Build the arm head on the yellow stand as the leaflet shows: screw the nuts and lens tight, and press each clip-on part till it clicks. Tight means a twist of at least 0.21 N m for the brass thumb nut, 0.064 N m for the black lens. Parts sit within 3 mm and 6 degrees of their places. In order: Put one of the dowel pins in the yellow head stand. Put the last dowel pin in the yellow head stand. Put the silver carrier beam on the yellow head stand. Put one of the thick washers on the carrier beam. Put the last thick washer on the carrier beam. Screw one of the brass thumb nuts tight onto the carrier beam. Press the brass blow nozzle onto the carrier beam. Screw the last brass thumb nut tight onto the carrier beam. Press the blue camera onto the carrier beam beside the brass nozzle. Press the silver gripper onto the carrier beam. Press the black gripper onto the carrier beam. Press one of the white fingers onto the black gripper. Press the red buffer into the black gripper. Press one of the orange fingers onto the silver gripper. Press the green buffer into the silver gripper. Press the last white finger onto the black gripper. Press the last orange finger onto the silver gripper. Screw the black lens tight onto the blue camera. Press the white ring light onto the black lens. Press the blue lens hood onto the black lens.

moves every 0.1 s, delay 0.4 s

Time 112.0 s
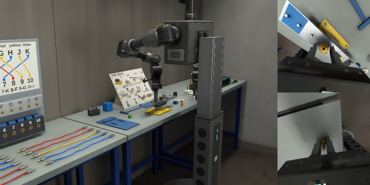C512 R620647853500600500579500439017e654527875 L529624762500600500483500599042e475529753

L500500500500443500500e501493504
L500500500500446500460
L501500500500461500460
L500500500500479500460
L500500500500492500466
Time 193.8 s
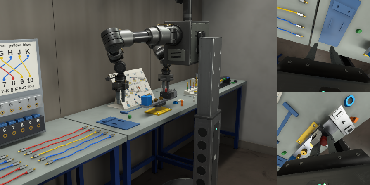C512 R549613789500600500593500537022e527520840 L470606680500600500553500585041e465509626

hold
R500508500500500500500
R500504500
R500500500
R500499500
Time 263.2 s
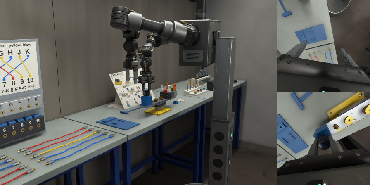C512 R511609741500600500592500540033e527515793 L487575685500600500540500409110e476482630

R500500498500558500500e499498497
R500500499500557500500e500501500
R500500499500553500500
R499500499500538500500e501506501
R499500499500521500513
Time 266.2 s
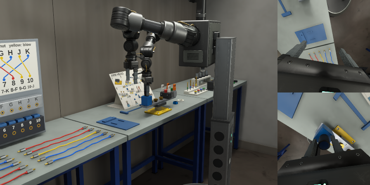C512 R511609740500600500457500590046e526504788 L487575685500600500541500409110e476482630

R500500500500443500500e499499500
R500500500500442500500e500501500
R500500500500442500500e500502501
R500500500500444500500e500500500
R500499500500446500496
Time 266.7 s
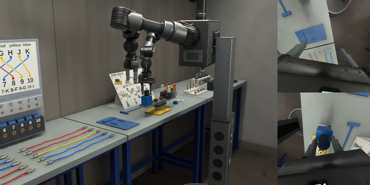C512 R512609740500600500400500509046e526504788 L487575685500600500541500409110e476482630

R500499500500462500500
R501500500500479500500
R501500500500492499496
hold
R500500501500500500496
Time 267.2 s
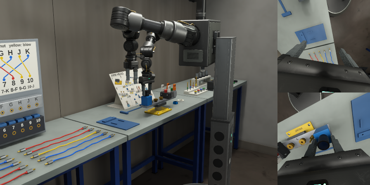C512 R511609740500600500439500421046e526502787 L487575685500600500540500409110e476482630

hold
R500500500500500500496
hold
hold
R500500499500522500500
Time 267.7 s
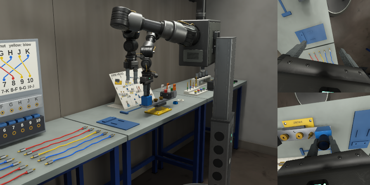C512 R512609740500600500449500414034e526502787 L487575685500600500540500409110e476482630

R500500499500543500496
R500500499500552500500
R500500500500553500500
R500500500500553500500
R500500500500552500500
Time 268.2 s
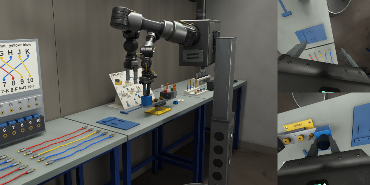C512 R512609740500600500426500433033e526504788 L487575685500600500540500409110e476482630

R500500499500553500500
R500500499500553500500
R500500499500552500500
R500500499500553500500e501506502
R500500500500553500500e500502500
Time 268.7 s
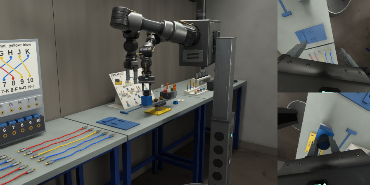C512 R512609740500600500405500532033e527512792 L487575685500600500540500409110e476482630

R500500499500553500500e500501500
R500500499500553500500e500499500
R500500499500553500500
R500500499500552500500e500498500
R500500499500553500500
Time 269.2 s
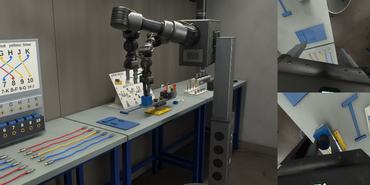C512 R511609740500600500473500596033e527515793 L487575685500600500540500409110e476482630

R500500499500553500500e500498500
R500500499500553500500e500498500
R500500499500552500500e500501499
R500500499500553500500e500499500
R500500499500553500500
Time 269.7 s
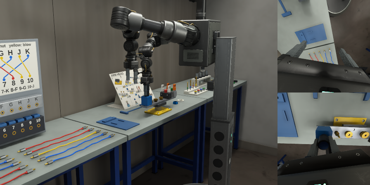C512 R511609740500600500563500578033e527516794 L487575685500600500540500409110e476482630

R500500499500553500500e500498500
R500500499500552500500
R500500499500551500500e500496500
R501500500500537500500e499494498
R501500501500520500500
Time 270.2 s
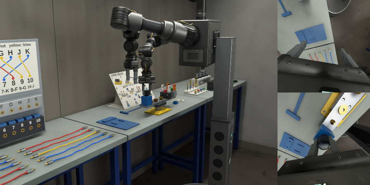C512 R512609740500600500600500503033e527515793 L487575685500600500540500409110e476482630

R501500501500508500500
hold
hold
R501500500500501500513
hold
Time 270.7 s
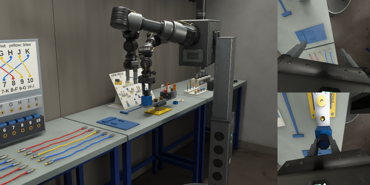C512 R511609740500600500587500451033e527514793 L487575685500600500541500409110e476482630

hold
hold
R500499500
R500492500
R500483501
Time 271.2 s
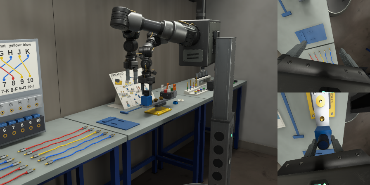C512 R512609740500600500587500450046e527514793 L487575685500600500540500409110e476482630

R502473505e500477507
R505467511e501464512
R512473527e506467526
R520484542e512480543
R524493550e516491550
R526498554500500500526e520496552
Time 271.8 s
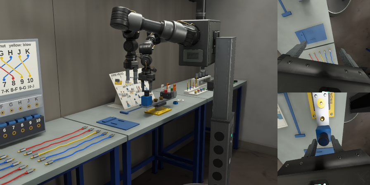C512 R512600741500600500587500450046e527505796 L487575685500600500540500409110e476482630

R527500552e523497551
R529502551500500499500e527500550
R529500549e530498548
R531501549e534498548
R532501549
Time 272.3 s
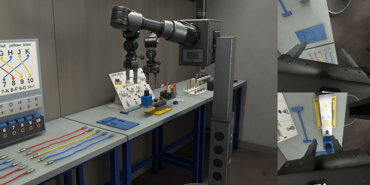C512 R523594764499600500587501450047e536499820 L487575685500600500540500409110e476482630

R533501549
R534501548
R535502547
R536505545e554502537
R537507543
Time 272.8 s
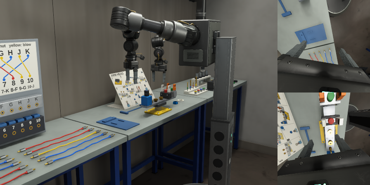C512 R541595793500600500587500450072e556499845 L487575685500600500540500409110e476482630

R537511543
R538515542
R537519540
R536523537
R534530534
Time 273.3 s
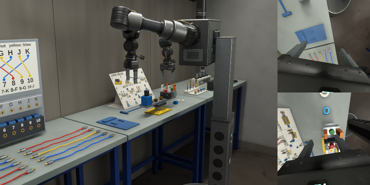C512 R558597814500600500587500450072e586502865 L487575685500600500540500409110e476482630

R531536529
R527542524
R522548520
R516551515
R510550509
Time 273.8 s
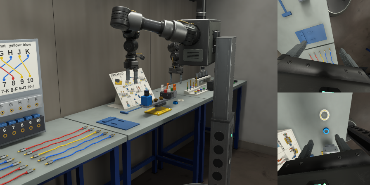C512 R579612836500600500587500450072e617511871 L487575685500600500540500409110e476482630

R504539504
R501525501
R499511499
R500503499
hold
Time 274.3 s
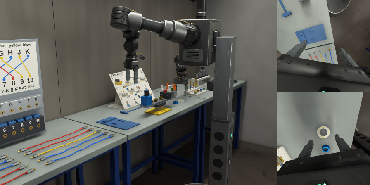C512 R587635842501600500587499450072e621523869 L487575685500600500541500409110e476482630

hold
R499504500
R499508500
R499513500
R500515501
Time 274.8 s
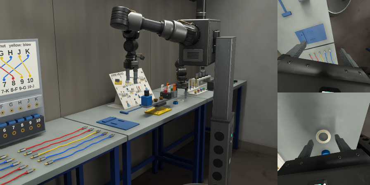C512 R587640842500600500587500450072e621524869 L487575685500600500540500409110e476482630

R500513501
R501509500
hold
hold
hold
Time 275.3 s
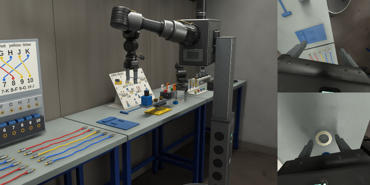C512 R586646843500600500587500450072e618528868 L487575685500600500540500409110e476482630

R500500500500500500460
R500500500500500500460
R500501500500500500460
R500500499500500500460
R500500499500500500490
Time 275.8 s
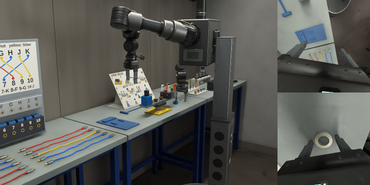C512 R586647843500600500587500450070e618529868 L487575685500600500540500409110e476482630

R500500500500500500490
R500500500500500500490
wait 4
R500492500
R500482500
R499467498
R497455496
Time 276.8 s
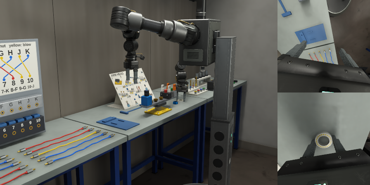C512 R586647843500600500587500450052e618529868 L487575685500600500540500409110e476482630

R495447492
R492446488e503474505
R488448483500499499500e490476504
R484450479e480479503
R479454473500499499500e467480502
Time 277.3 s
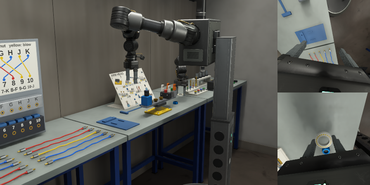C512 R585626840499600500587501450052e624519870 L487575685500600500540500409110e476482630

R476460468500499499500e454481499
R473466463500498499500e441481495
R471472459e434482488 Le501500500
R469478457500499500500e429479481
R468482455500498500500e425475472
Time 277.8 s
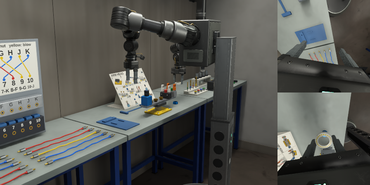C512 R575602827500600500587501451052e612508870 L487575685500600500540500409110e476482630

R468488454e429481467
R467493454e435488462
R467497454499499500500e442493458
R467499454499498500500
R467500454500498500500
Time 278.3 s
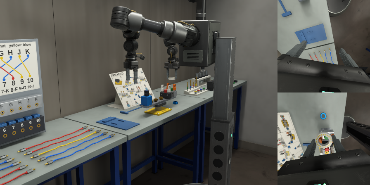C512 R560592807500600501589500454052e574497859 L487575685500600500540500409110e476482630

R467501453500498501500
R466501453500498501500
R466502453
R467502453499499500500
R468502455499498500500e477501456
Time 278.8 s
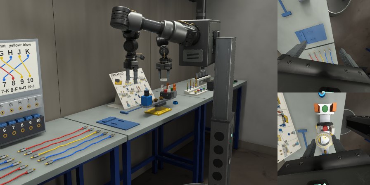C512 R542592782500600501590500456052e547496836 L487575685500600500540500409110e476482630

R467501454
R467501454500498501500
R468503456
R471506460500499501500
R481510473
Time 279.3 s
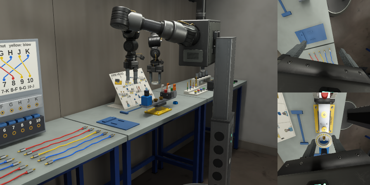C512 R524593758501600500591499459052e532498811 L487575685500600500540500409110e476482630

R490512486
R496509497
hold
R501500501500499500500
hold
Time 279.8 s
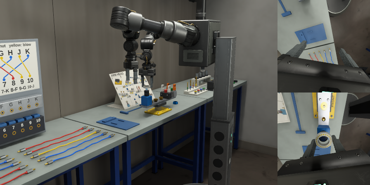C512 R511597740500600500592500460052e527502793 L487575684500600500540500409110e476482630

hold
R500503500
R500506501
R500506501
R500504501
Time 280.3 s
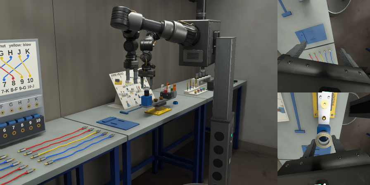C512 R512598740500600500592500461052e527503793 L487575685500600500540500409110e476482630

R500504500
R500504500
hold
hold
hold
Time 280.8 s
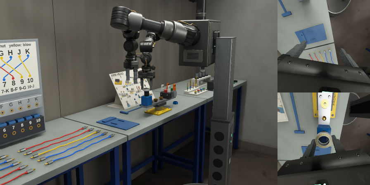C512 R511601740500600500592500461052e527505793 L487575685500600500540500409110e476482630

R500506500e499502498
R500512500e499506497
R500515500e500510498
R500515500e500510498
R500514500
R500514500
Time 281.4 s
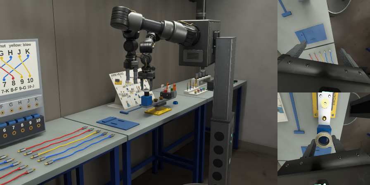C512 R511603740500600500592500461052e526506792 L487575685500600500540500409110e476482630

R500512500
R500512500
hold
R500507500500501500500
R500503500
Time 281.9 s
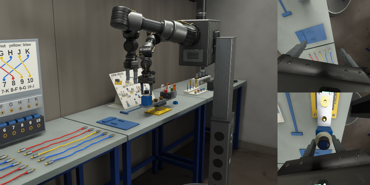C512 R511609740500600500592500461052e526511791 L487575685500600500540500409110e476482630

R500499500
R500498500
hold
hold
hold
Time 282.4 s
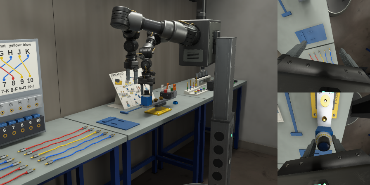C512 R511610740500600500592500461052e526511791 L487575685500600500540500409110e476482630

hold
hold
hold
R500499500
R500500500500500500515
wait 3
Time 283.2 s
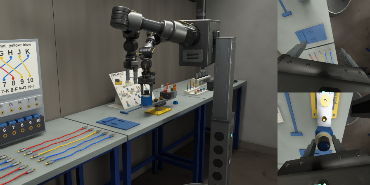C512 R511610740500600500592500461052e526511791 L487575685500600500540500409110e476482630

R501499500
R501492500
R501485503
R505478514
R511474527
R517477539
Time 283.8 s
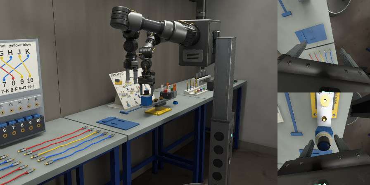C512 R511609740500600500592500461067e526510791 L487575685500600500540500409110e476482630

R521483547e515483548
R523488550e518484548
R524490549500500500492
R526489548
R528491546500500499500
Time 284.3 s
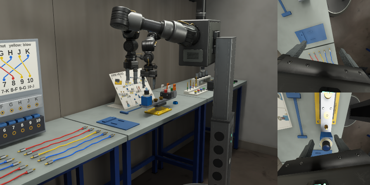C512 R518598755499600500592501461067e531501808 L487575685500600500540500409110e476482630

R529490546
R531491546e534489543
R533492545e537489541
R534494544
R535498542
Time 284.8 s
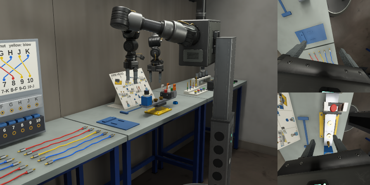C512 R531592780499600500592500461059e545496833 L487575685500600500540500409110e476482630

R535503540
R536510539
R536517537
R535526533e547521525
R532533528
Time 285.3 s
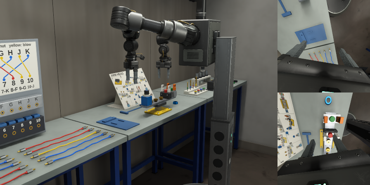C512 R550591803499600500592500461059e567494854 L487575685500600500540500409110e476482630

R527541523
R521546518
R515549513
R511551509e520540501
R508552506e514540497
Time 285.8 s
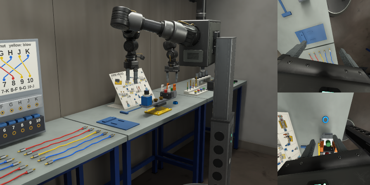C512 R567606819500600500592500461059e592507867 L487575685500600500541500409110e476482630

R505548504e506532495
R502536502
R500522500
R499511499
hold
